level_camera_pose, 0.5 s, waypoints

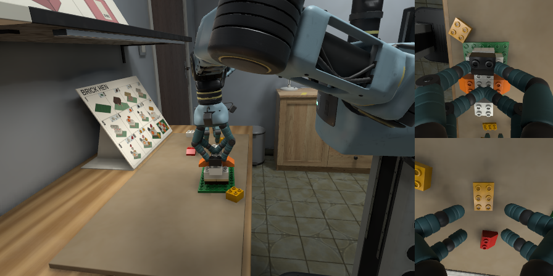R 2 303 860, 0 100 0, 7 0 -100, 45, tips 18 -29 114, 19 31 116, -19 30 115, -19 -30 115. L 10 250 608, 6 100 0, -99 6 10, 24, tips 18 18 130, 19 -22 131, -19 -4 125, -19 5 125. Base. Camera 1157, -1 32 95, 100 4 0
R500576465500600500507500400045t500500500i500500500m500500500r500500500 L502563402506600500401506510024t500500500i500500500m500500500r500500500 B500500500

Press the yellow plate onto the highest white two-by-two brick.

R500576465500600500507500400035t500502498i500495495m500497497r500503497 L503566402506600500401506510009t500460473i500556445m500536462r500462461
